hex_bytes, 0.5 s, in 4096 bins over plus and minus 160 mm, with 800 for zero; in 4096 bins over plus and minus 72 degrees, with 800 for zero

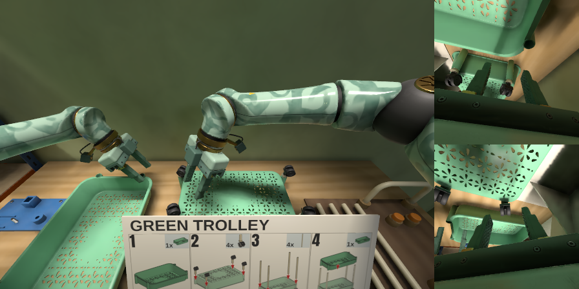R -61 344 269, -35 91 -21, 56 2 -83, 52. L -241 397 368, 47 88 0, 0 1 100, 53. Base. Head 0 38. Camera 1321, 0 61 79, 100 0 0

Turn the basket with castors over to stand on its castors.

D929A34BC8B773D91E86D71886792480480E7FF843800800800800800
